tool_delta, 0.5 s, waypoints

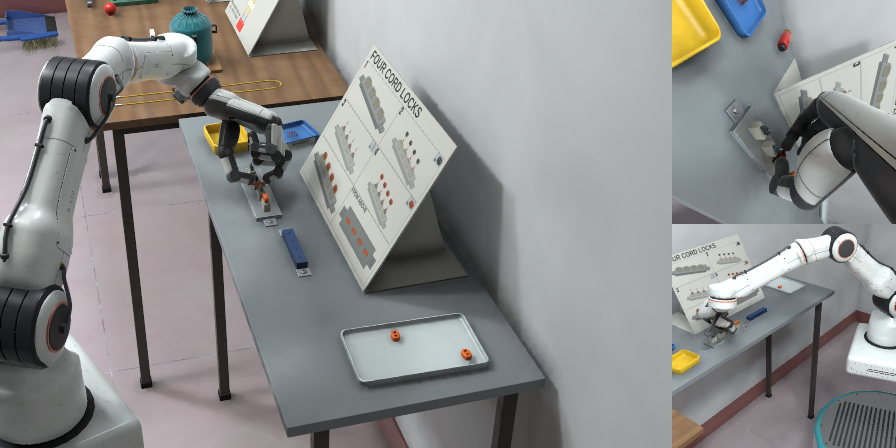R -131 1048 1746, 16 81 -56, 96 0 28, 4, tips 24 47 155, 25 83 157, 9 62 98, -14 59 86, -31 57 78. Base. Camera 1077, 1 55 84, 100 -1 0

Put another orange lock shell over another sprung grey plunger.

R504500508500499499497t500503499i501498499m500500500r500500500l501500501 B500500500
